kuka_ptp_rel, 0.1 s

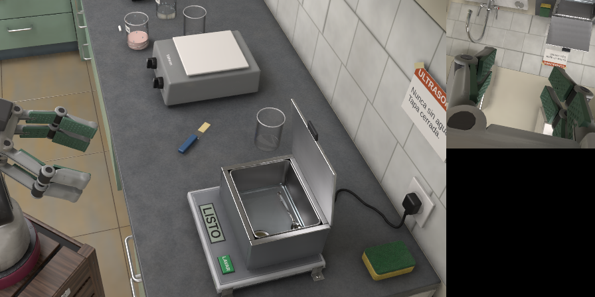R joints 125 -31 111 59 75 112, 240 -404 1372, 48 -76 -44, 85 52 3, 72. Camera -91 -763 1890, 62 29 -72, 48 -88 5

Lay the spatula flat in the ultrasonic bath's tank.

PTP_REL {A1 -3.75, A2 -0.49, A3 0.71, A4 -1.31, A5 -2.45, A6 -2.00}
GRIP(59.8)
